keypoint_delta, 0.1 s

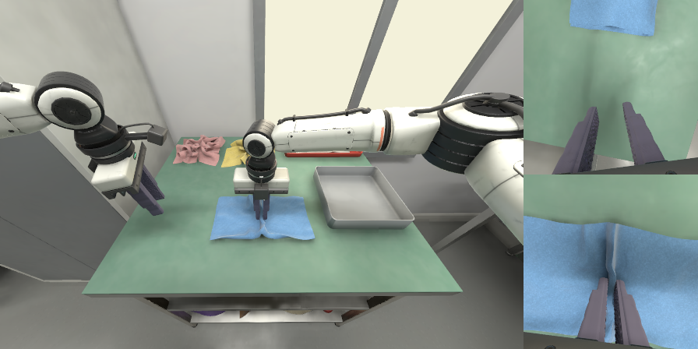R -1 442 302, 0 100 0, 100 0 0, 10. L -260 347 269, 0 100 10, 30 10 -95, 34. Base. Head 0 43. Camera 456, 0 68 73, 100 0 0

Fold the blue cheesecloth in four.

R500500500505500500496500500 L500500500 B500500500
